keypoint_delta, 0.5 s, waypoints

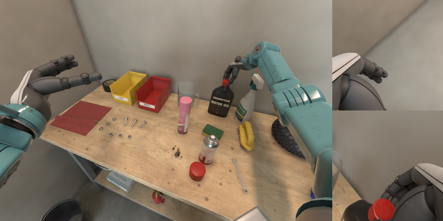R 320 374 664, -24 97 0, 3 0 100, 32, tips 15 24 124, 21 71 125, 4 70 125. L -187 135 300, 65 -7 75, 76 3 -65, 96, tips 15 12 123, 21 -106 124, 4 -106 125. Camera 600, 0 66 76, 100 0 0

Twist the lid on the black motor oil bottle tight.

R497509488492501543520500506t503530490i499479494m500490497 L500500500
